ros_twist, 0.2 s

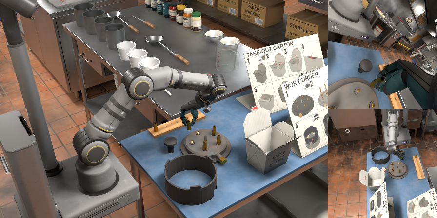R 475 22 1005, 0 0 -100, -56 83 0, 6, tips 14 30 104, 20 51 105, 5 46 105. Base. Camera -234 -1020 1906, 42 72 -55, 85 -53 -5

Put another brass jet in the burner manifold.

twist: {linear: {x: 0.001, y: -0.025, z: -0.097}, angular: {x: 0.01, y: 0.00, z: 0.16}}
gripper: {position: 0.000}
thumb: {thumb_x: 0.000, thumb_y: 0.000, thumb_z: 0.000}
index: {index_x: 0.000, index_y: 0.000, index_z: 0.000}
middle: {middle_x: 0.000, middle_y: 0.000, middle_z: 0.000}
cmd_vel: {linear: {x: 0.000, y: 0.000}, angular: {z: 0.00}}
